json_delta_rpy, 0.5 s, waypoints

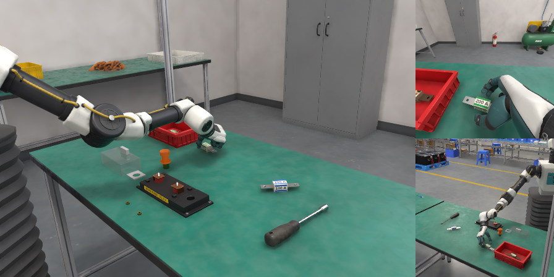R 590 -541 31, 39 47 -79, 77 -64 0, 50, tips 15 15 124, 23 79 126, 6 79 125, -10 41 66, -22 39 59. Base. Camera -584 -932 513, 89 29 -35, 30 -95 -4

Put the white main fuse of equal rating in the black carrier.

{"arm": {"position": {"x": 1.7, "y": 2.5, "z": -12.5}, "rotation": {"roll": -0.1, "pitch": 0.0, "yaw": -0.1}, "grip": 0.45, "thumb": {"thumb_x": 0.0, "thumb_y": 5.0, "thumb_z": 0.0}, "index": {"index_x": 0.0, "index_y": -5.0, "index_z": -1.0}, "middle": {"middle_x": 0.1, "middle_y": -5.5, "middle_z": -0.4}, "ring": {"ring_x": -0.1, "ring_y": 0.0, "ring_z": -0.6}, "little": {"little_x": 0.7, "little_y": 0.1, "little_z": -0.7}}}
